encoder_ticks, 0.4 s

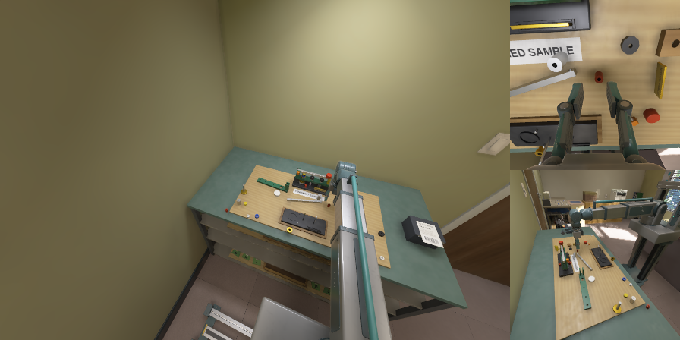R joints -2 87 145 72 0 -87 2, 725 24 75, 0 0 -100, 0 -100 0, 33. Torso joints 629. Base. Camera 32 201 844, 68 27 -69, 37 -93 0
2025,3037,145,72,2047,1059,2071,33,629,0,0,2048

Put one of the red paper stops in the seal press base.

2030,3004,145,72,2042,1093,2067,33,629,0,0,2048
